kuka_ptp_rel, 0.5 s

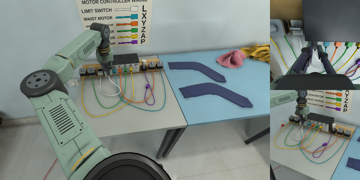R joints -41 93 89 71 87 92 149, 849 62 65, -1 0 -100, 2 -100 0, 15. Torso joints 618. Camera 233 -11 585, 65 -9 -75, -14 -99 0

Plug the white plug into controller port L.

PTP_REL {A1 2.43, A2 0.00, A3 0.20, A4 -4.56, A5 0.08, A6 0.05, A7 2.13}
GRIP(0.1)
